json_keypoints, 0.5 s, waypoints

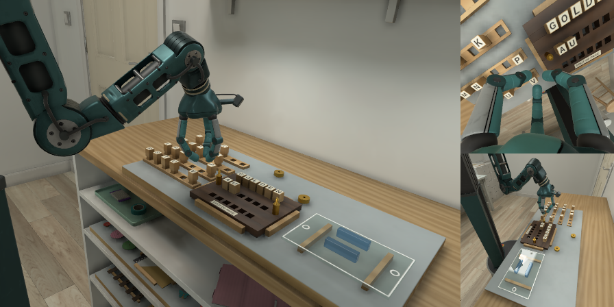R 311 -290 103, -9 -12 -99, -99 12 7, 22, tips 0 -20 152, 16 9 152, -16 10 151. Base. Camera -396 -437 402, 92 11 -37, 14 -99 6
{"arm": {"points": [321.7, -275.1, 221.9, 331.9, -292.4, 101.8, 290.6, -287.5, 104.8], "thumb": [0.0, -19.6, 151.9], "index": [16.3, 9.4, 151.5], "middle": [-16.5, 9.5, 151.5]}, "base": [0.0, 0.0, 0.000]}

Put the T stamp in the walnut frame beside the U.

{"arm": {"points": [373.0, -179.5, 215.2, 385.9, -194.6, 94.8, 341.5, -190.0, 97.8], "thumb": [0.0, -20.4, 153.0], "index": [18.0, 10.8, 152.8], "middle": [-18.2, 9.9, 152.7]}}
